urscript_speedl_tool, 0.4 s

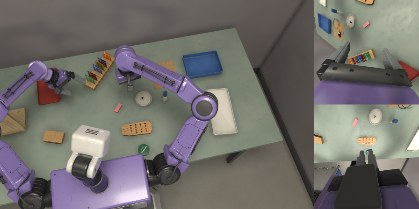R -95 1087 585, 1 100 0, 94 -1 35, 13. L -361 1195 630, 55 83 8, -78 54 -33, 94. Base. Camera 1438, 2 91 41, 100 -2 0

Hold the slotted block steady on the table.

speedl(in_tool([0.101, -0.008, 0.011, -0.03, 0.02, -0.25]), a=5) # right
rq_move(220) # right
speedl(in_tool([0.001, -0.090, 0.075, 0.62, 0.05, -0.37]), a=5) # left
rq_move(0) # left
set_base([0.000, 0.000, 0.000])
